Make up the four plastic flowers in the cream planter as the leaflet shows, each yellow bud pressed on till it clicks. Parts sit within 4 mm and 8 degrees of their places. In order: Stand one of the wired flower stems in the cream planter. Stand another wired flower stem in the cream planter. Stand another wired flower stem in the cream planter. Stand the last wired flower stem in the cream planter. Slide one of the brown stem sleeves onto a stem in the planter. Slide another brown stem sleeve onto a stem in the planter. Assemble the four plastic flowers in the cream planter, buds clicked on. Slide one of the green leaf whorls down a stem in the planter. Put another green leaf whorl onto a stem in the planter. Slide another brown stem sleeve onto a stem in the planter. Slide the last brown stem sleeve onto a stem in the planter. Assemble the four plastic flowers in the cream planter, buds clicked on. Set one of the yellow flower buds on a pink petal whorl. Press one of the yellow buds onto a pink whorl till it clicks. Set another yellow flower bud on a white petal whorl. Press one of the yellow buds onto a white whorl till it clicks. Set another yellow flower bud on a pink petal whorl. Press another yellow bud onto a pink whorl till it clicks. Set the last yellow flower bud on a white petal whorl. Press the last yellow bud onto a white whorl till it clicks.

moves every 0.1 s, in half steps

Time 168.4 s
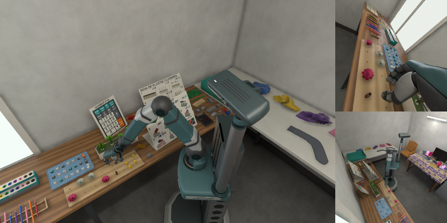C542 R409768436499600501401499513027t515526624i524567626m506568625e493646429

R521534470
R506528487
R501518496
R499510497
hold
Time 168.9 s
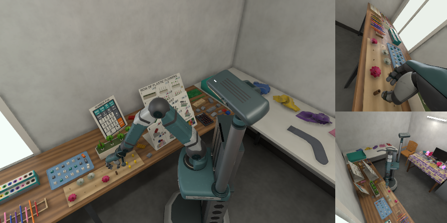C542 R411773433500600500401500511027t515526624i524567626m506568625e489648428

R500500500
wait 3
R501510498
R503524499
R503538499
R500548500500500500500
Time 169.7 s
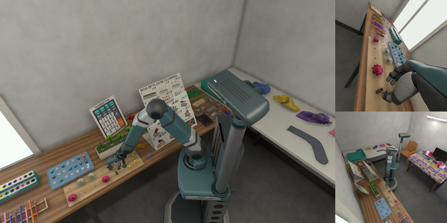C542 R411777433500600500401500511027t515526624i524567626m506568625e486650429

R500548500
R500542500
R500530500
R500518500
R500508500
